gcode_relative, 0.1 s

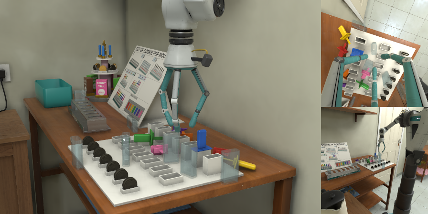R 81 -655 141, 0 0 -100, -33 94 0, 46, tips 0 -30 199, 25 15 200, -26 15 199. Base. Camera -843 -681 419, 97 8 -25, 8 -100 0

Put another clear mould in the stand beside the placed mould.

G91 G1 X-1.0 Y-1.0 Z-2.0 A0.0 B0.0 C0.0 S46.5
